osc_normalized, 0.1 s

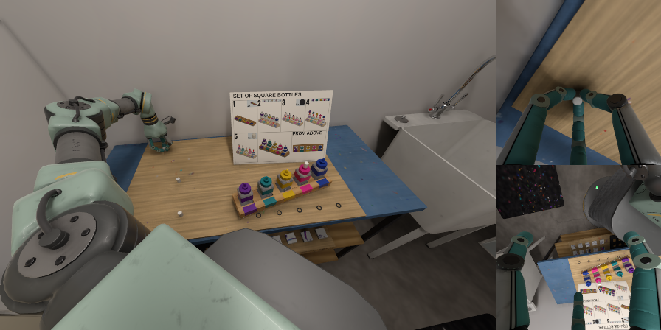R 269 -231 439, 0 0 -100, 0 100 0, 142, tips 0 -82 147, 71 41 147, -71 41 147. L 386 713 25, 0 0 -100, 37 -93 0, 8, tips 0 11 145, 12 -7 146, -11 -6 145. Base. Head 32 47. Camera 91 45 560, 57 36 -73, 54 -84 0

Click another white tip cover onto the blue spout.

[0.000, 0.000, 0.000, 0.000, 0.000, 0.000, -1.00, 0.000, 0.000, 0.000, 0.000, 0.000, 0.000, 0.000, 0.000, 0.000, 0.005, -0.001, 0.031, 0.000, 0.000, 0.000, 1.00, 0.000, 0.000, 0.000, 0.000, 0.000, 0.000, 0.000, 0.000, 0.000, 0.000, 0.000, 0.000, 0.000, 0.000]
